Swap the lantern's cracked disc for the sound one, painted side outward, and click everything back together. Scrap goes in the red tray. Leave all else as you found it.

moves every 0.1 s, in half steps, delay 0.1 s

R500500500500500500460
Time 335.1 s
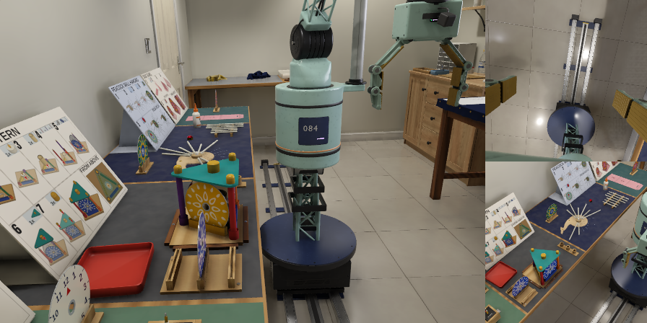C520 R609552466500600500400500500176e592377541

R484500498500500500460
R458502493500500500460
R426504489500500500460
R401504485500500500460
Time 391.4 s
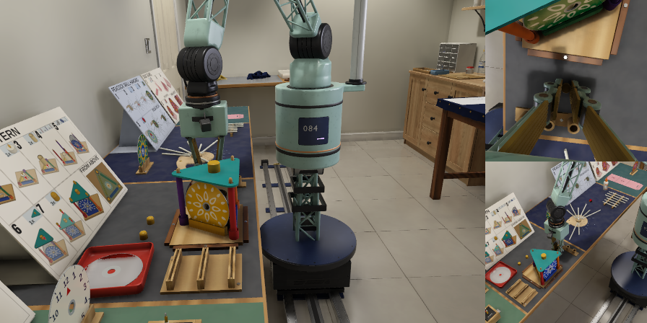C520 R476604472500600500400500500017e505413518

R498394499
R500384500
R501382498
R506386492
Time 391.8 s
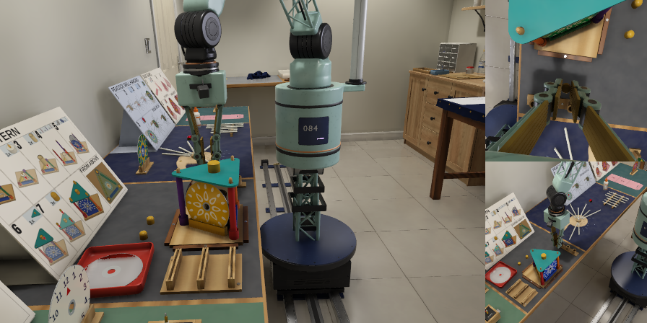C520 R476582472499600499400499500017e511399529

R514396481
R535426457
R555458434
R567484418
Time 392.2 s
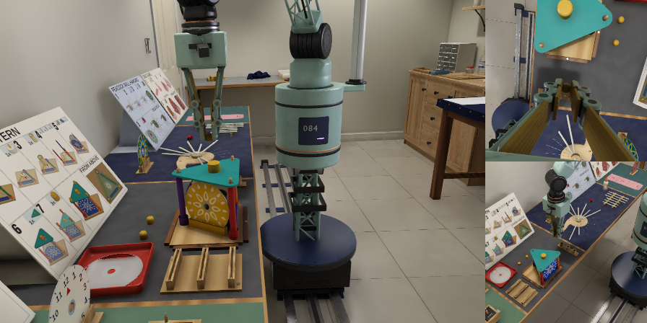C520 R480561468500600499400500500017e520388537

R566500419
R549524439
R531542463
R513544482
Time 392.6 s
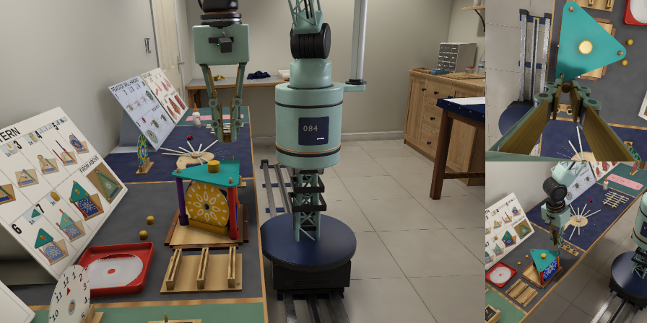C520 R492560453499600502400499500017e528392528

R504534495
R502528501
R499524502
R500514500
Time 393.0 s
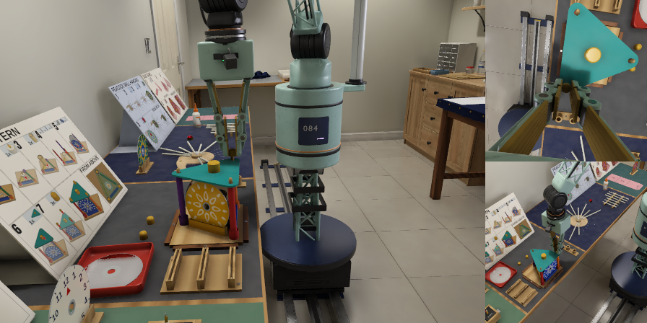C520 R494568451500600500400500500017e527396524

hold
hold
hold
R500500500500500500511
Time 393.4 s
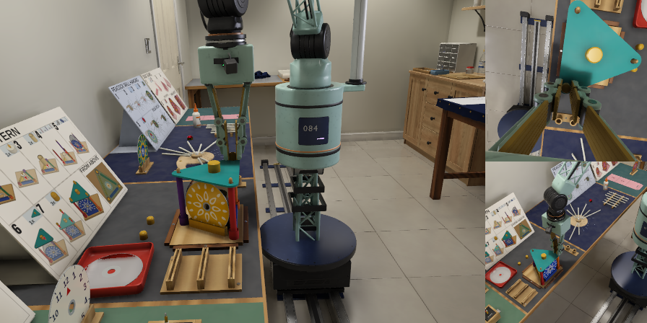C520 R494569451500600500400500500017e526397523

hold
hold
hold
R500498500
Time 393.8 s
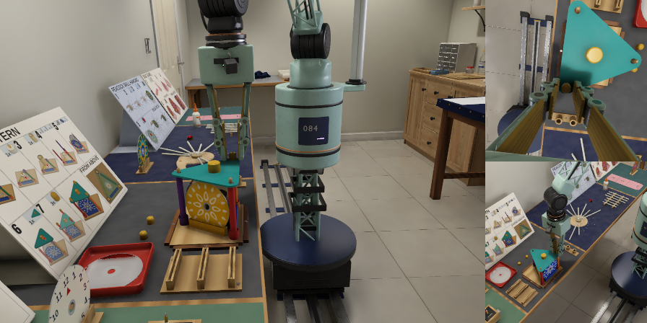C520 R494569451500600500400500500028e526397523

R500482500
R500468500500500500472
R500472500
R500492500500500500500
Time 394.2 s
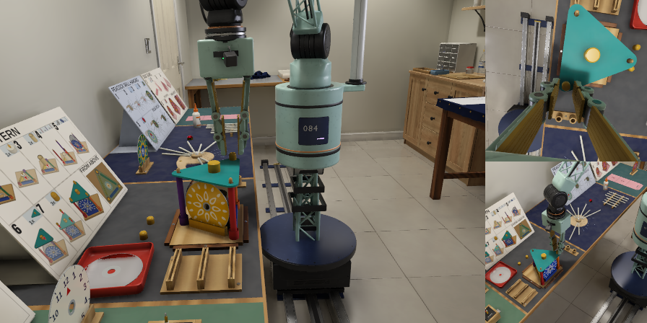C520 R494565451500600500400500500028e527395525

hold
hold
hold
hold
R500506500
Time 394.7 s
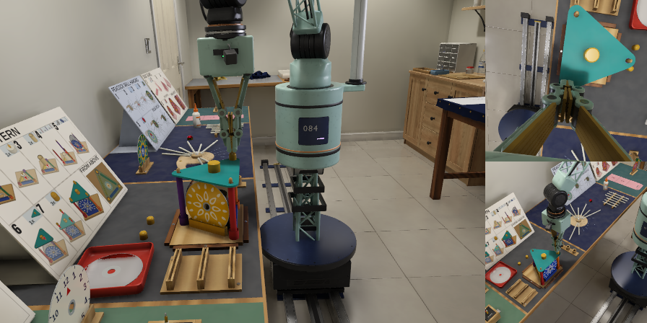C520 R494565451500600500400500500000e527395525

R500512500
R500516500
R500514500
R500516500
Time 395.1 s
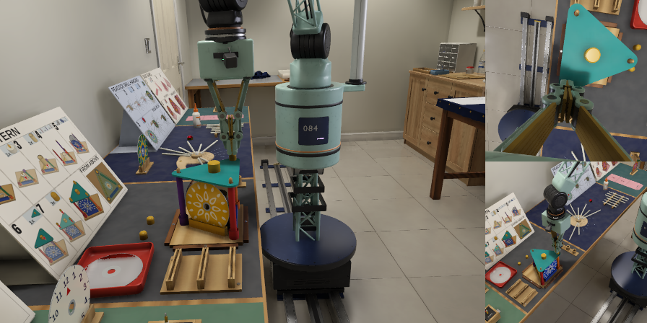C520 R494567451500600500400500500000e527396524

R502520501
R502520501
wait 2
R497496500
R487476498
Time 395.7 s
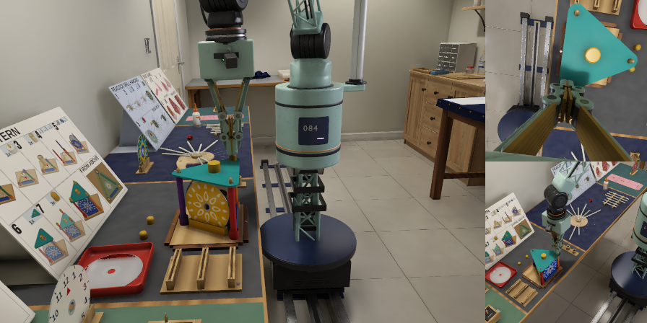C520 R494567451500600500400500500000e527396524

R459466491
R426472485500500500540
R398492478500500500540
R388498476500500500540
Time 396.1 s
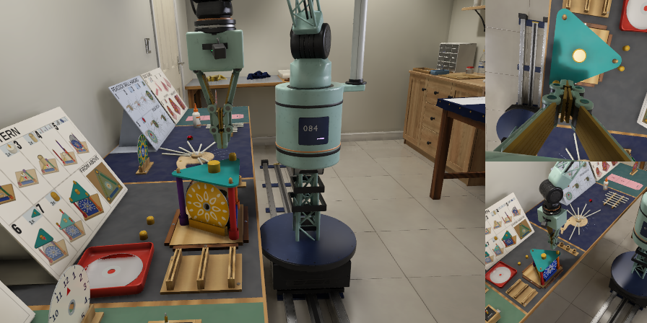C520 R486562449500600500400500500000e524395526

R384500475500500500540
R384502475499500502528
R382506474
R388514476
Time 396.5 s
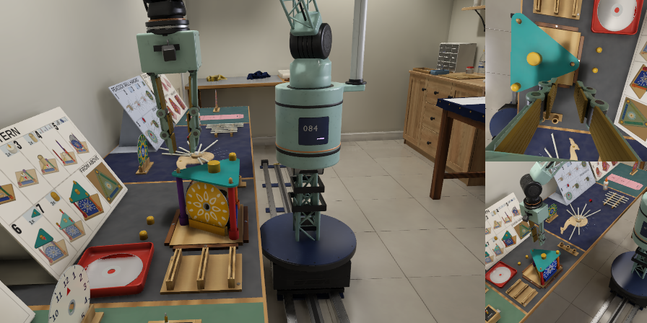C520 R463561444502600501400502500041e510405523

R408544478
R435576486
R464604491
R487614498
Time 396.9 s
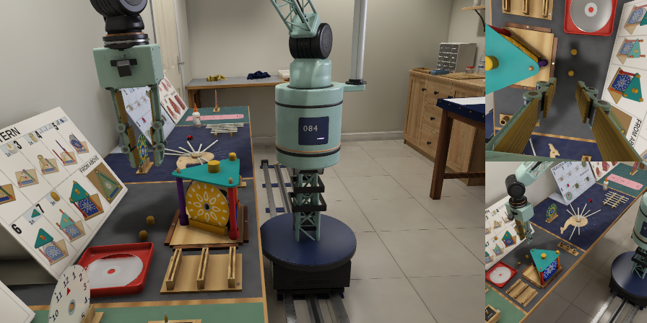C520 R444570439502600501400502500041e497418518

R500610500
R500596500
R500572500
R502548501
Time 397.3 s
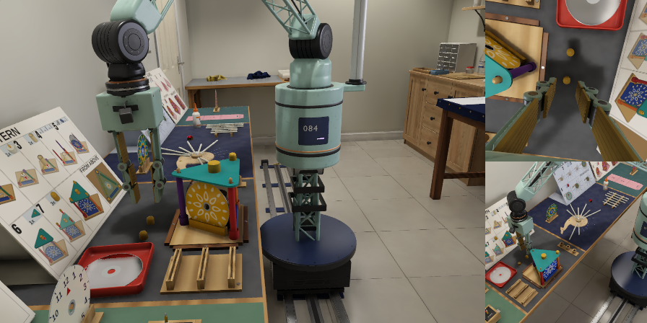C520 R442592439501600501400501500041e492431512

R503520500
R502506501
hold
hold
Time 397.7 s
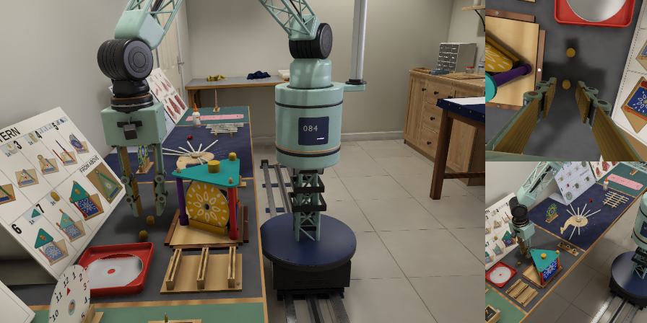C520 R442599439500600500400500500041e491434510

R498516499
R498530499
R500536500
R500526500
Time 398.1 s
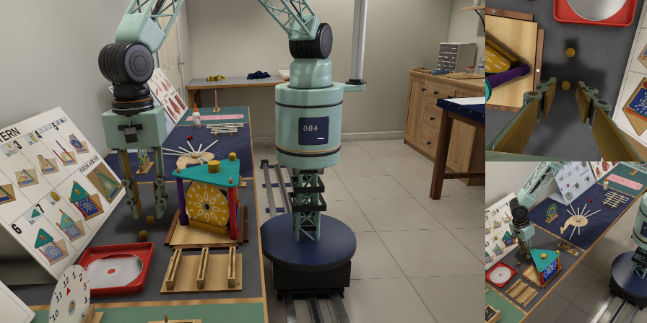C520 R442602439500600500400500500041e490435509

R500512500
hold
hold
R500500500500500500460
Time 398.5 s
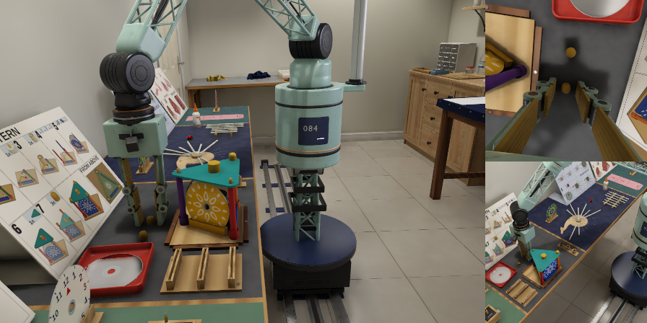C520 R442605439500600500400500500041e490438508

R500500500500500500460
R500500500500500500460
R500500500500500500466
hold
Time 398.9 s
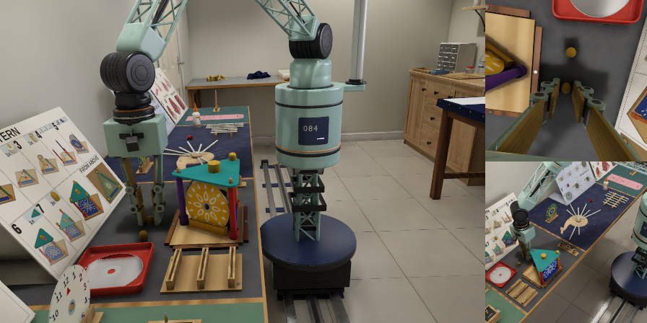C520 R442605439500600500400500500020e490438508

hold
hold
hold
R500474500
R500444500
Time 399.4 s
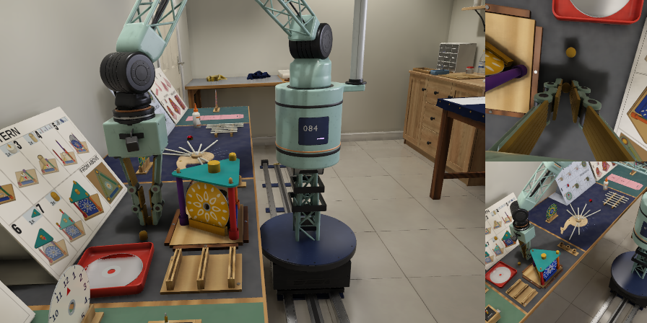C520 R442605439500600500400500500017e490438508

R500410500
R500398500
R500390500
R500388500
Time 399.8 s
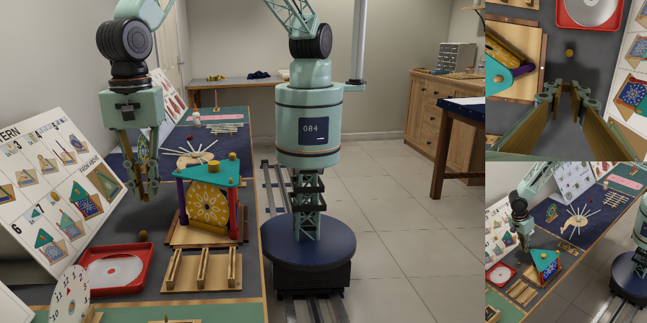C520 R442586439499600499400499500017e493427513

R506390499
R515394496
R542416487
R571446479
